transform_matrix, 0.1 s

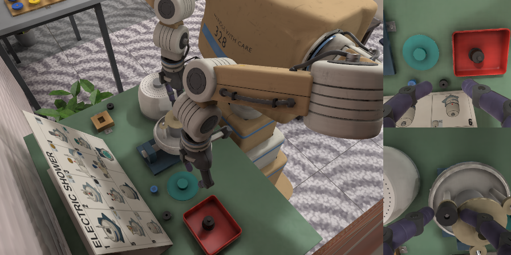R 274 -43 156, 0 0 -100, 9 100 0, 29, tips 0 -23 146, 0 22 146. L 371 202 186, 0 0 -100, 1 100 0, 33, tips 0 25 146, 0 -25 146. Base. Camera 565 477 831, -33 -49 -80, -83 56 0
right matrix: -0.996 0.092 0.004 0.274 0.092 0.996 0.002 -0.043 -0.004 0.002 -1.000 0.156; gripper: 0.029; thumb: 0.000 -0.023 0.146; index: 0.000 0.022 0.146
left matrix: -1.000 0.009 0.003 0.371 0.009 1.000 -0.002 0.202 -0.003 -0.002 -1.000 0.186; gripper: 0.033; thumb: 0.000 0.025 0.146; index: 0.000 -0.025 0.146
base: 0.000 0.000 0.000

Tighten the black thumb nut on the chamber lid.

right matrix: -0.994 -0.109 0.002 0.275 -0.109 0.994 0.002 -0.043 -0.002 0.001 -1.000 0.159; gripper: 0.030; index: 0.000 0.023 0.146
left index: 0.000 -0.024 0.146
